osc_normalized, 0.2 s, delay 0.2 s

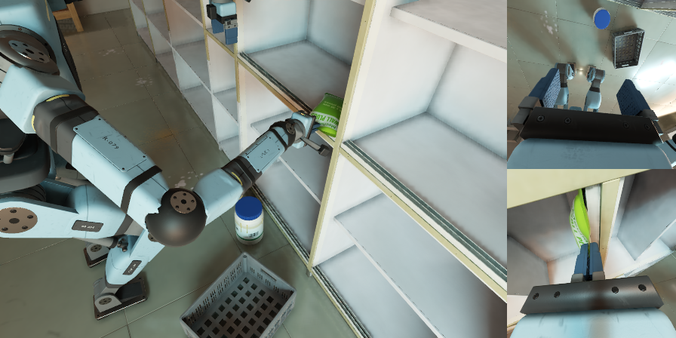R 718 -389 866, 88 32 -34, -32 -11 -94, 1. L 597 -33 1049, 0 0 -100, 0 -100 0, 94. Camera 188 -997 1453, 33 63 -70, 88 -48 -1

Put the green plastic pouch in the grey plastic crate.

[-0.062, -0.030, 0.071, -0.025, 0.044, 0.001, 1.00, 0.000, 0.000, 0.000, 0.000, 0.000, 0.000, -1.00]
